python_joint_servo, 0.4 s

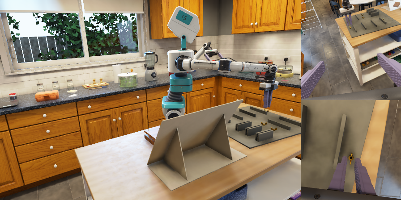R joints 89 34 -99 42 97 -83 66, 615 -382 56, 0 0 -100, 86 51 0, 19. L joints 21 63 18 109 121 -92 140, 404 280 313, 27 -82 -50, -95 -30 -3, 128. Torso joints 393. Base. Camera -21 -1813 535, -12 95 -28, 99 10 -6
right.servo_j([1.553, 0.596, -1.731, 0.729, 1.685, -1.449, 1.158])
right.gripper.move(0.019)
left.servo_j([0.367, 1.099, 0.312, 1.897, 2.107, -1.606, 2.449])
left.gripper.move(0.128)
torso.move(0.393)
base.move(0.000, 0.000, 0.000)

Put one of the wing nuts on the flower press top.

right.servo_j([1.507, 0.583, -1.722, 0.703, 1.676, -1.410, 1.145])
